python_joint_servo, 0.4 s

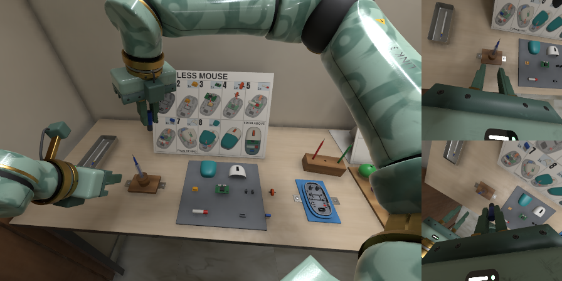R joints 123 28 -100 95 -105 94 -152, 535 -87 1063, 17 12 -98, 17 -98 -9, 13. L joints 102 37 -97 123 76 -70 -105, 499 41 961, 47 -40 -79, -65 -76 0, 27. Torso joints 274. Base. Head -30 43. Camera 164 -41 1314, 63 -36 -68, -50 -87 0
right.servo_j([2.147, 0.483, -1.748, 1.653, -1.825, 1.649, -2.657])
right.gripper.move(0.013)
left.servo_j([1.773, 0.649, -1.693, 2.142, 1.328, -1.215, -1.839])
left.gripper.move(0.027)
torso.move(0.274)
base.move(0.000, 0.000, 0.000)
head.move(-0.519, 0.754)

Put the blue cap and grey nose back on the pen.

right.servo_j([2.047, 0.155, -1.838, 1.235, -1.761, 1.758, -2.829])
right.gripper.move(0.000)
left.servo_j([1.759, 0.811, -1.708, 2.295, 1.315, -1.188, -1.907])
head.move(-0.517, 0.754)
